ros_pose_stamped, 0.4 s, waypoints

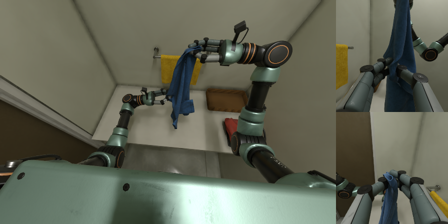R 509 -45 585, 12 99 -5, 99 -12 10, 0, tips 0 -6 146, 12 3 147, -12 6 148. L 528 34 327, 8 -97 24, -100 -8 -1, 0, tips 0 8 146, 12 -5 148, -12 -4 147. Base. Head 5 57. Camera 124 6 790, 54 5 -84, 9 -100 0
right_pose: {position: {x: 0.5092, y: -0.0450, z: 0.5852}, orientation: {x: -0.517, y: -0.506, z: -0.540, w: 0.430}}
right_gripper: {position: 0.0000}
right_thumb: {thumb_x: 0.0000, thumb_y: -0.0062, thumb_z: 0.1462}
right_index: {index_x: 0.0115, index_y: 0.0029, index_z: 0.1470}
right_middle: {middle_x: -0.0115, middle_y: 0.0059, middle_z: 0.1476}
left_pose: {position: {x: 0.5281, y: 0.0341, z: 0.3269}, orientation: {x: 0.451, y: -0.420, z: 0.580, w: 0.533}}
left_gripper: {position: 0.0000}
left_thumb: {thumb_x: 0.0000, thumb_y: 0.0080, thumb_z: 0.1461}
left_index: {index_x: 0.0115, index_y: -0.0045, index_z: 0.1480}
left_middle: {middle_x: -0.0115, middle_y: -0.0044, middle_z: 0.1467}
base: {forward: 0.0000, left: 0.0000, turn_left: 0.000}
head: {pan: 0.087, tilt: 0.995}

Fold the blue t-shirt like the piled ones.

right_pose: {position: {x: 0.5089, y: -0.0439, z: 0.5855}, orientation: {x: -0.517, y: -0.506, z: -0.540, w: 0.430}}
right_thumb: {thumb_x: 0.0000, thumb_y: 0.0254, thumb_z: 0.1258}
right_index: {index_x: 0.0115, index_y: -0.0214, index_z: 0.1328}
right_middle: {middle_x: -0.0115, middle_y: -0.0206, middle_z: 0.1330}
left_pose: {position: {x: 0.5276, y: 0.0344, z: 0.3261}, orientation: {x: 0.451, y: -0.420, z: 0.580, w: 0.533}}
left_thumb: {thumb_x: 0.0000, thumb_y: -0.0233, thumb_z: 0.1259}
left_index: {index_x: 0.0115, index_y: 0.0225, index_z: 0.1326}
left_middle: {middle_x: -0.0115, middle_y: 0.0178, middle_z: 0.1336}
base: {forward: 0.0004, left: 0.0004, turn_left: 0.000}
